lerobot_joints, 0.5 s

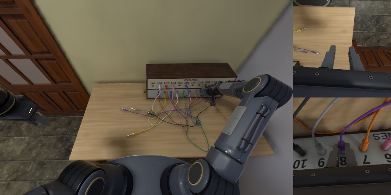R joints 26 50 -3 77 2 18 -35, 624 -428 70, 50 1 -87, -3 100 0, 12. L joints -18 -30 -24 110 -31 89 -8, 236 384 383, 11 0 -99, 4 100 0, 28. Torso joints 587. Base. Head 0 52. Camera 47 0 773, 61 0 -79, 0 -100 0
{"right_j1.pos": 25.7, "right_j2.pos": 50.3, "right_j3.pos": -2.9, "right_j4.pos": 77.0, "right_j5.pos": 1.9, "right_j6.pos": 17.7, "right_j7.pos": -35.4, "right_grip.pos": 11, "left_j1.pos": -18.3, "left_j2.pos": -29.6, "left_j3.pos": -23.5, "left_j4.pos": 110.3, "left_j5.pos": -30.9, "left_j6.pos": 89.1, "left_j7.pos": -8.5, "left_grip.pos": 25, "t1.pos": 586.8, "forward.pos": 0.0, "left.pos": 0.0, "turn_left.pos": 0.0, "pan.pos": 0.1, "tilt.pos": 52.1}

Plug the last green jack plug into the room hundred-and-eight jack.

{"right_j1.pos": 25.9, "right_j2.pos": 50.3, "right_j3.pos": -2.6, "right_j4.pos": 77.0, "right_j5.pos": 1.9, "right_j6.pos": 17.4, "right_j7.pos": -35.5, "right_grip.pos": 26, "left_j1.pos": -18.3, "left_j2.pos": -29.7, "left_j3.pos": -23.5, "left_j4.pos": 110.3, "left_j5.pos": -30.9, "left_j6.pos": 89.1, "left_j7.pos": -8.5, "left_grip.pos": 25, "t1.pos": 586.8, "forward.pos": -0.2, "left.pos": 0.0, "turn_left.pos": 0.0, "pan.pos": 0.1, "tilt.pos": 52.1}
